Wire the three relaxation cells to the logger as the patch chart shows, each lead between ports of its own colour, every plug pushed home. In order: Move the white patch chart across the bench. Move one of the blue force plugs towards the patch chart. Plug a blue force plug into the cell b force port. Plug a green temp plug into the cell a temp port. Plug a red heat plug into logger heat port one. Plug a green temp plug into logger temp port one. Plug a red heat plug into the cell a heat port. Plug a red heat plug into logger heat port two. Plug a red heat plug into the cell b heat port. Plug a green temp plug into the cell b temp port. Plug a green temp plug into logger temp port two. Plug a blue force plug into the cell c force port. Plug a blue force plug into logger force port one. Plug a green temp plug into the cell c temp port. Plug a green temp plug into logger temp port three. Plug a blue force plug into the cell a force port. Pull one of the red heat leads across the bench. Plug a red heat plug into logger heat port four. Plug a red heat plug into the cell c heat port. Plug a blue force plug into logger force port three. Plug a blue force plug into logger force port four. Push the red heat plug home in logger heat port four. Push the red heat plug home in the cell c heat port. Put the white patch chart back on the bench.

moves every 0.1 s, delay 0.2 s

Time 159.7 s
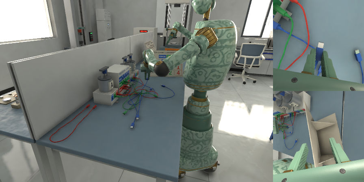C523 R584541680450575458501550587050e667538677 L525602559498597524600499510014e540555474

L496498527502474501500
L497498527502474501500
L497498526501473501500e501504531
L497498526501473501500
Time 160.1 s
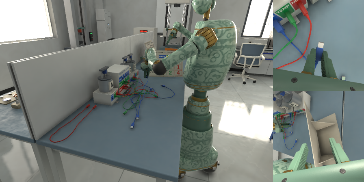C523 R584541680450575458501550587050e667538677 L523601571487596524588500548014e539556485

L498498526502474501500
L497498525502474501500
L496499524501475501500
L496501523501477502500
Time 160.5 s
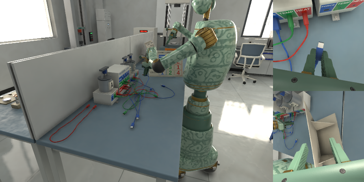C523 R584541680450575458501550587050e667538677 L522601583477596519562500579014e539557499

L492506520501481502500
L489511516501487501500
L486514511501493500500
L484515507
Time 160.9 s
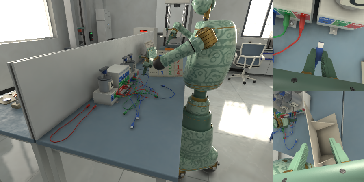C523 R584541680450575458501550587050e667538677 L518602592470595511534500594014e542556513

L486511504
L489507503500500501500
L493503502
L497500501
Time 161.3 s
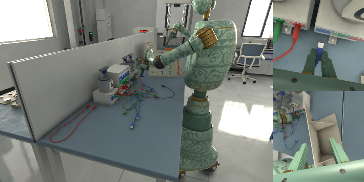C523 R584541680450575458501550587050e667538677 L512608595470595510530500595014e544555518

L499499500
hold
hold
L499500500
L497500500
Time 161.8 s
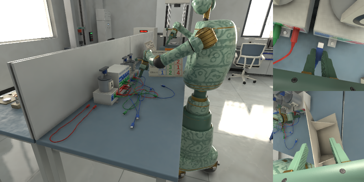C523 R584541680450575457501550587050e667538677 L511608596469595510530500595014e544555520

L495499501500500501500
L494499501
L495499501
L496499502
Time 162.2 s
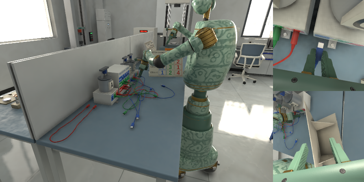C523 R584541680450575457501550587050e667538677 L510608596469595509530500595014e544554520

L496499502
L496499501
L497499500
L498499500
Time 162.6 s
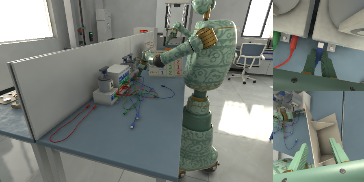C523 R584541680450575457501550587050e667538677 L507608597469594509530501595014e544553522

L498500500500499501500
L499500500
hold
hold
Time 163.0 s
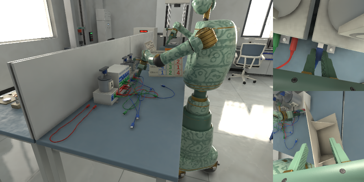C523 R584541680450575457501550587050e667538677 L507608597468594509530501595014e544553522

L498500500
L497500501
L495500501
L493500502
L492500502
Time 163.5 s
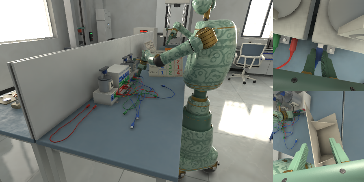C523 R584541680450575457501550587050e667538677 L506608597468594509530501596014e544553522

L491500502
L490500502
L492500502
L493500501501500501500
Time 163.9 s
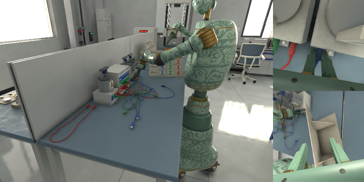C523 R584541680450575458501550587050e667538677 L504608598469595509530501595014e544552524

hold
hold
L497500500
L500500499
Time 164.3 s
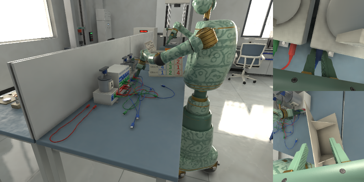C523 R585541680450575458501550587050e667538677 L504608598469595509530501595014e544551524

L501500499
hold
hold
L501500499500500500516
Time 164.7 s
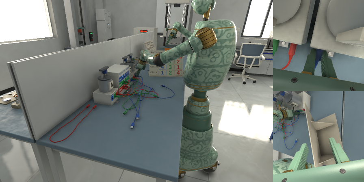C523 R584541680450575457501550587050e667538677 L504608598468594510530500595014e544552523

hold
hold
hold
L501497500
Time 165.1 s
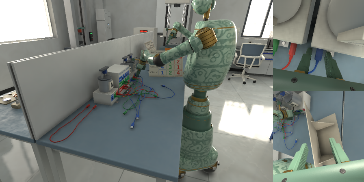C523 R584541680450575457501550587050e667538677 L504608597468594510530500595030e544552523

L502494499
L505489497
L508483495499501500500
L511481491499505501500
L513482486500509501500
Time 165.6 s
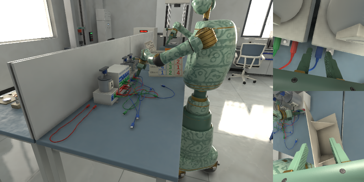C523 R584541680450575457501550587050e667538677 L506606597468594510530500595030e543552522

L513488478501515501500
L514495472501521501500
L515500467501524501500e493505451
L515502465500526501500e495504449
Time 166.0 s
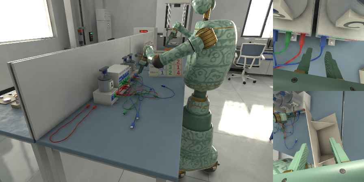C523 R584541680450575457501550587050e667538677 L511599591468594515543500590030e540554512

L515502464501527501500e499504449
L516503464501528501500
L516503465501528501500
L516503465501527501500
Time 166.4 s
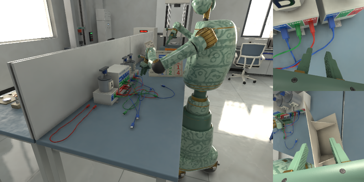C523 R584541680450575457501550587050e667538677 L517599577474593527573500568030e538556490

L516503464502527500500
L516503464502527500500
L516504464502527500500
L515505467501525500500
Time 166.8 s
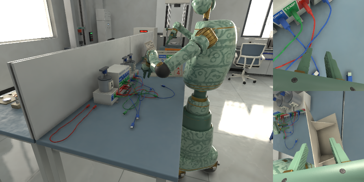C523 R584541680450575457501550587050e667538677 L524600562486592537594500534030e542556470

L513508472501521500500
L509510479501515500500
L505511487501509500500
L503509494500505499500
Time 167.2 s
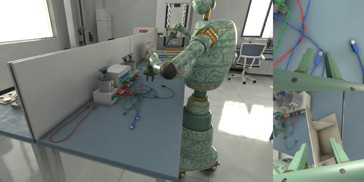C523 R584541680450575457501550587050e667538677 L531602548501591542600500498030e547552454

L501506498
hold
hold
hold
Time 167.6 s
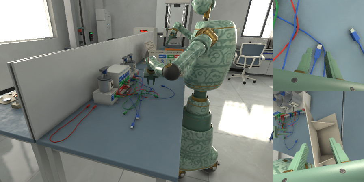C523 R584541680450575457501550587050e667538677 L532606544505591542599500489030e549553452

L501503500500501501490
L501507500499502501500
L501512499499503500500
L501516499499503500500
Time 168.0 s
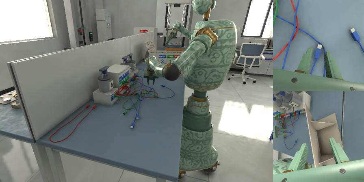C523 R584541680450575457501550587050e667538677 L532607544505591542599500488020e550553452

L501517499499503501500
L500515499
L501512500
L501509500
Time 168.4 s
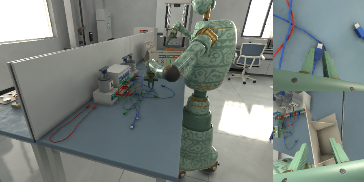C523 R584541680450575457501550587050e667538677 L532613544506591540599500484020e550555453

L500505500
L500503500
hold
hold
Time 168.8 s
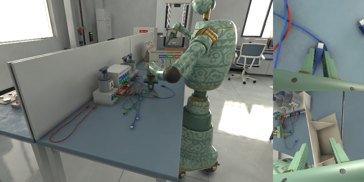C523 R584541680450575457501550587050e667538677 L533618544506591540599501483020e551557454

L500501500500500500480
hold
hold
hold
hold
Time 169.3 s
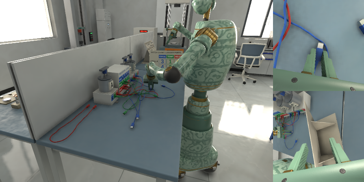C523 R584541680450575457501550587050e667538677 L533618544506591540599500483014e551557454

hold
L500497500
L500492500
L499483499500499500500
L498477498500497500500
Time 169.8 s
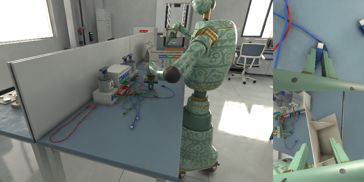C523 R584541680450575457501550587050e667538677 L533617544506591540599501483014e551557454

L494474495500493500500
L489474492500488499500
L484477488500481499500
L479480486500476500500
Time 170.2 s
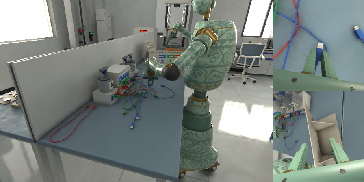C523 R584541680450575457501550587050e667538677 L531607543503591541600501491014e550553451

L477481484500475500500
L476481483501474500500
L476482482501473500500
L477482482500473500500
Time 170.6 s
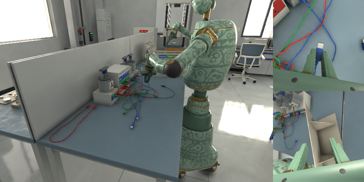C523 R584541680450575457501550587050e667538677 L521598536489591539596500527014e550547446

L476482482500473501500
L476482482500473501500
L477482481500473500500
L477482481500473500500
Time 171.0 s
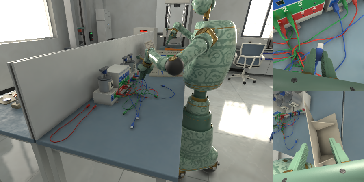C523 R584541680450575457501550587050e667538677 L511590528473591532578501563014e550542443

L477484482500474500500
L477487484500476501500
L478494488500480501500
L479502493500486500500
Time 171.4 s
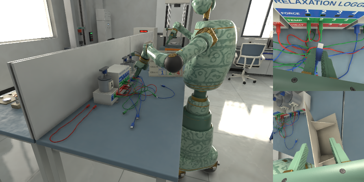C523 R584541680450575457501550587050e667538677 L500583520463591519547500588014e549539442

L480509499500492500500
L481513503
L485511504500499501500
L490507503
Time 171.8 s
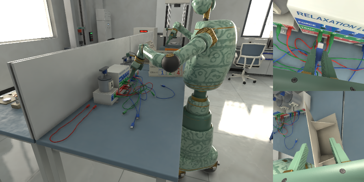C523 R584541680450575458501550587050e667538677 L491585518460591512530501595014e546539446

L494503502
L496500501
L498499500
hold
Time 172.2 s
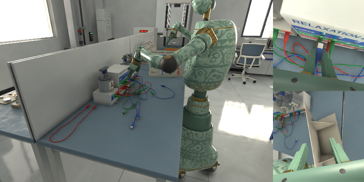C523 R584541680450575457501550587050e667538677 L487588519459590512530501596014e545542449

hold
hold
hold
hold
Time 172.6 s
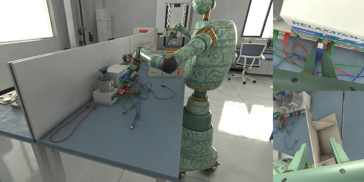C523 R584541680450575457501550587050e667538677 L487588519459590512530501596014e545542449

hold
L499500500500500499500
L498500501
L496500502499500498500
L495500503498500498500
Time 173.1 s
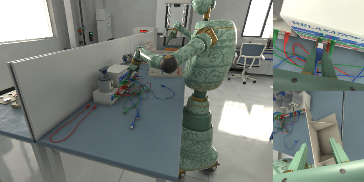C523 R584541680450575457501550587050e667538677 L487588519459591512530501596014e544542450

L494500503
L495500501
L496499501
L496499501
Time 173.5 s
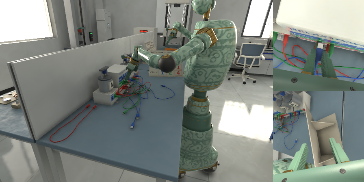C523 R584541680450575457501550587050e667538677 L484588521461592510530502596014e543542453

L497499501
L498499501
hold
L499500500500500500500
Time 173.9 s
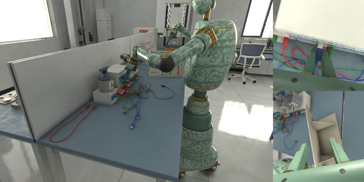C523 R584541680450575457501550587050e667538677 L483588521461592510530502596014e542542454

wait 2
L498500500
L497500501
L495500501
L493500502
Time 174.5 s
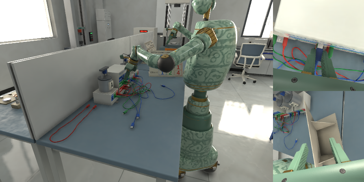C523 R584541680450575457501550587050e667538677 L482588521462592510530502596014e542542454

L492500502
L491500503
L490500503
L492500502
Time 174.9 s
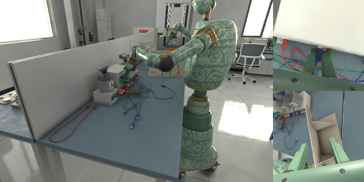C523 R584541680450575457501550587050e667538677 L481588522463592510530502595014e541542455

L493500501
hold
hold
L497500500
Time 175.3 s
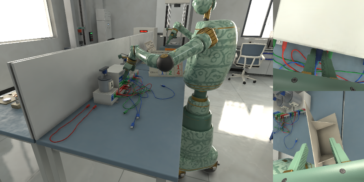C523 R585541680450575458501550587050e667538677 L480588522463592510530502595014e540542457

L501500499
L502500499
hold
hold
L502500500500500499516
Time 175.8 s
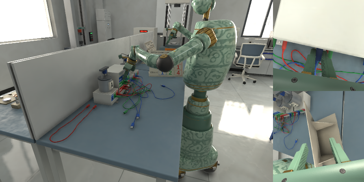C523 R584541680450575457501550587050e667538677 L480588522462592510530502595014e541542455

hold
L502500499500500500500
hold
L501498500
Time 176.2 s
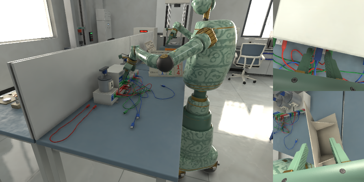C523 R584541680450575457501550587050e667538677 L481588522462592510530502596030e541542455

L503494499
L506489498
L510483497500501500500
L514481497500505499500
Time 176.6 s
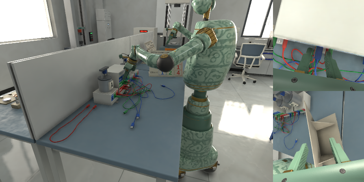C523 R584541680450575457501550587050e667538677 L481587521462592510529502596030e541542455

L517483497499510499500
L520489497499515498500
L522496497499521497500
L523501497498525496500
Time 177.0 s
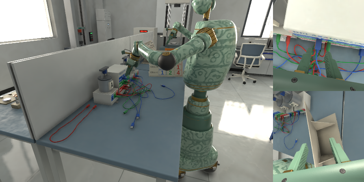C523 R584541680450575457501550587050e667538677 L487580520463592513537502593030e542538451

L523503497498527497500
L523503497497527497500
L524503496497527497500
L523504496497527497500
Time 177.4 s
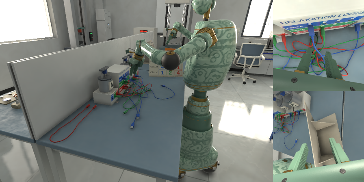C523 R584541680450575457501550587050e667538677 L496579519473594522567502575030e546536444

L522505497496527498500
L521506499496527498500
L520509501496527498500
L519511503496526499500
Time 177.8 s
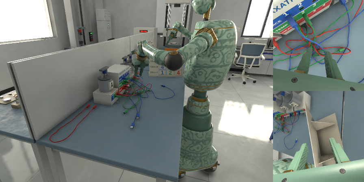C523 R584541680450575457501550587050e667538677 L506581518487596525591502542030e549536441

L518512504496526499500
L519512503496527500500
L519511501496527500500
L519509500496526501500
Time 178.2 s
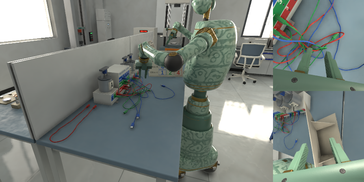C523 R584541680450575457501550587050e667538677 L515586519499597522600501502030e548538442

L519509499496525501500
L516511498497520501500
L512512499498515501500
L508512499498509500500
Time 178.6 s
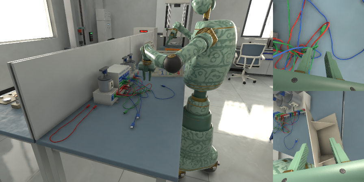C523 R584541680450575457501550587050e667538677 L523590519506599515593501463030e548540444

L504510499499504500500
L501506500
L500502500
hold
